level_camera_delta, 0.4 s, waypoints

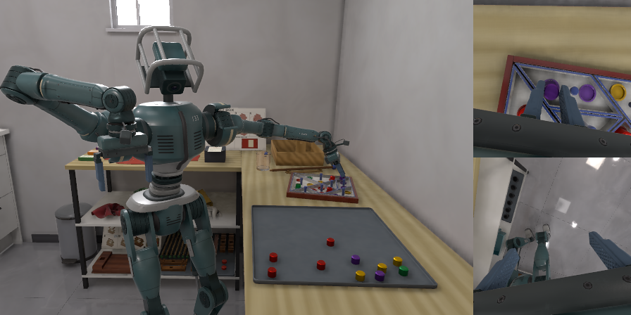R -281 291 827, 0 100 0, -81 0 -59, 110. L 537 520 1623, 48 87 -14, -29 0 -96, 24. Base. Camera 583, 0 26 96, 100 -1 0

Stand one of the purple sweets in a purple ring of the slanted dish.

R500500500 L506512497500500500499 B500500500
